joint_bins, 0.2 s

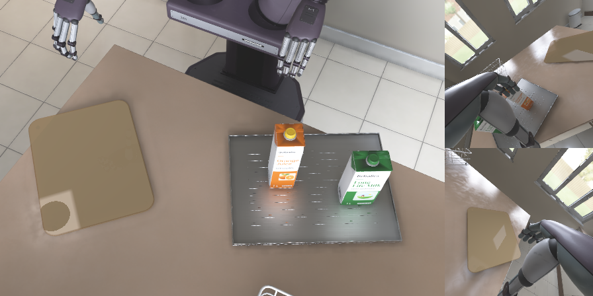R joints -22 11 -3 97 -38 47 32, 624 -188 282, 0 0 -100, 100 0 0, 114, tips 15 -24 137, 21 109 141, 4 109 141, -13 110 136, -28 111 118. L joints 8 -17 13 112 -20 49 9, 466 316 309, 1 -3 -100, -100 -2 -1, 111, tips 15 21 139, 21 -105 141, 4 -105 140, -12 -106 136, -28 -108 120. Torso joints 507. Camera 1344 527 1316, -47 -21 -86, -43 90 1

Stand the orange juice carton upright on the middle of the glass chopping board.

128 128 128 128 128 128 128 255 128 128 128 128 128 128 128 128 128 128 128 128 128 128 128 128 137 111 113 148 124 120 233 128 124 129 128 128 128 128 127 129 128 130 128 127 129 128 128
